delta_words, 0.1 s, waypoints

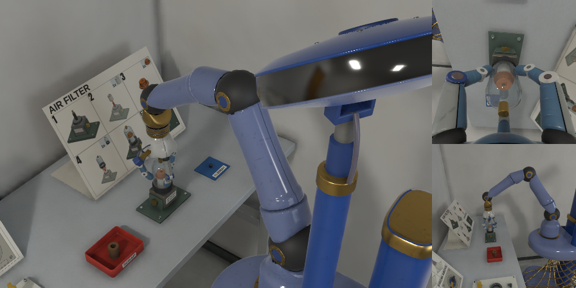R -149 1032 1143, 0 100 -1, -48 1 88, 45, tips 0 -31 146, 26 15 146, -26 15 146. Base. Camera 1138, 0 63 78, 100 0 0

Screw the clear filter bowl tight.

R up 2 cw 41 tipright 1 close 15t500515494i483489492m519487491
